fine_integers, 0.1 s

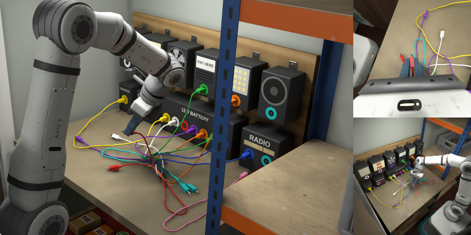R 454 171 116, -21 45 -87, 91 42 -1, 11. Camera -288 -744 667, 65 64 -40, 71 -70 4
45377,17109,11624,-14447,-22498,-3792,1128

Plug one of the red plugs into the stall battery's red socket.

45699,17170,14203,-14445,-22491,-3791,39
